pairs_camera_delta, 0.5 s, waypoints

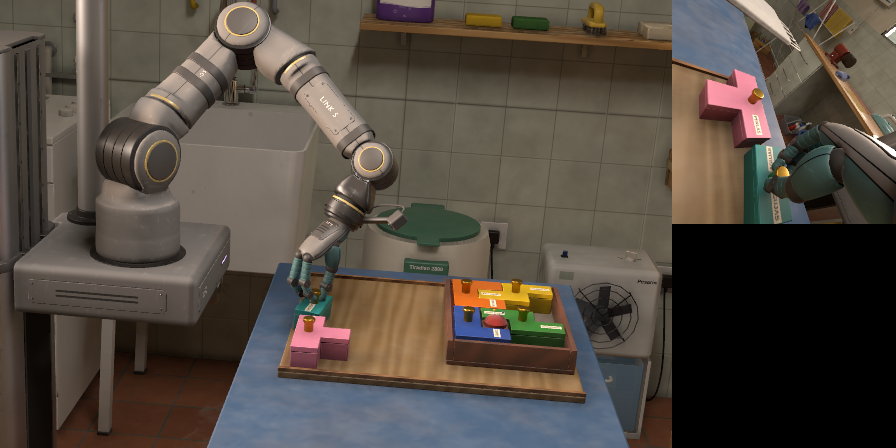R -30 107 1692, -6 96 29, -82 12 -56, 6, tips 14 29 105, 18 48 103, 3 48 100. Base. Camera 657, 6 -95 -29

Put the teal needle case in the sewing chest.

position x=+2 y=-29 z=-9 grip=-6 thumb thumb_x=+0 thumb_y=+12 thumb_z=-4 index index_x=-1 index_y=-7 index_z=-3 middle middle_x=+1 middle_y=-5 middle_z=-3 | base forward=+0 left=+0 turn_left=+0.0
